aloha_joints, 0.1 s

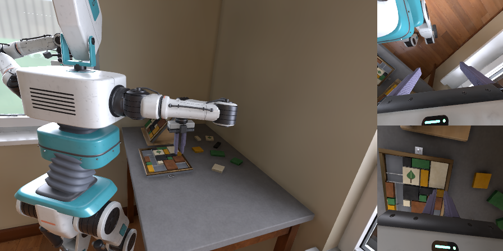R joints 87 80 -97 128 -97 82 14, 337 -334 42, 0 0 -100, 57 -82 1, 23. L joints 126 64 -85 134 128 -105 75, 260 239 272, 0 0 -100, 0 100 0, 128. Torso joints 346. Base. Camera -594 -563 548, 92 19 -35, 23 -97 9
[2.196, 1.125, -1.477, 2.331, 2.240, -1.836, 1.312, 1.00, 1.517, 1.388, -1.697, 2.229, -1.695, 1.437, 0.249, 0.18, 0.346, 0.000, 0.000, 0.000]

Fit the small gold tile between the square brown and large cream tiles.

[2.195, 1.125, -1.477, 2.331, 2.239, -1.836, 1.312, 1.00, 1.502, 1.384, -1.705, 2.222, -1.710, 1.420, 0.248, 0.11, 0.346, 0.000, 0.000, 0.000]
